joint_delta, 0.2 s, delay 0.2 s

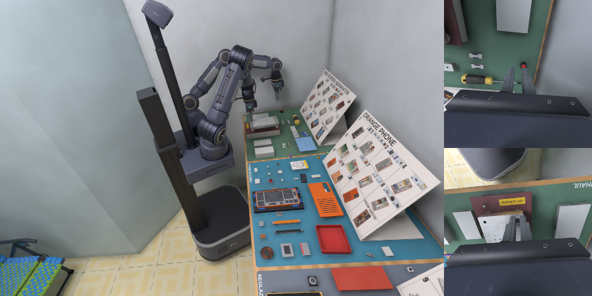R joints -29 43 11 105 -31 50 87, 376 28 91, 0 -1 -100, 42 91 -1, 8. L joints -12 57 1 56 -21 72 -5, 620 105 122, 0 0 -100, 42 91 0, 14. Torso joints 498. Base. Camera -142 -1081 766, 21 79 -57, 91 -37 -19

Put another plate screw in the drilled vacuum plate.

R500499500501500501500511 L500500500501500500500500 B500500500
